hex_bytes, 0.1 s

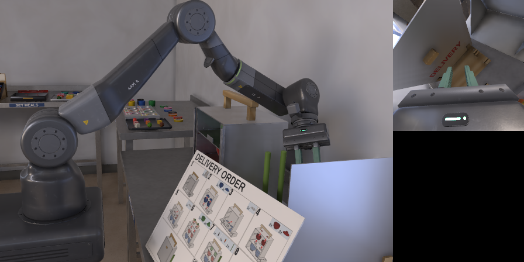R 293 306 825, -1 80 -60, -87 29 41, 29. Base. Camera 1306, 1 24 97, 100 -3 0

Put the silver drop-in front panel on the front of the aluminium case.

8247A57F38BE87F6BABB5800800800
